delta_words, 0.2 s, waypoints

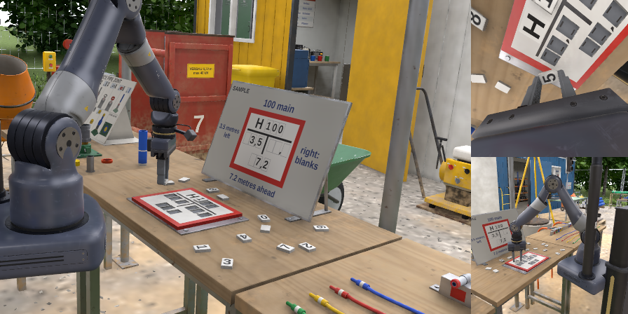R -183 423 1405, 0 100 0, -10 0 -99, 35. Base. Camera 486, 1 24 97, 100 -6 0

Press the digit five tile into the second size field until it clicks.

R right 55 down 1 near 26 cw 19 close 34 B500501500
